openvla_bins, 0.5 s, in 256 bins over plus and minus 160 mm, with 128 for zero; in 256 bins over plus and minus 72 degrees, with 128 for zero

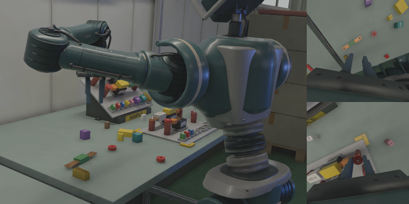R 121 11 1683, -6 97 24, 70 -13 70, 29. L -182 -9 1155, -7 97 23, 95 -1 30, 28. Base. Camera 480, 7 -97 -24

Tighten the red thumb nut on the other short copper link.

128 128 128 122 229 153 1 128 128 128 128 128 128 64 128 128 128
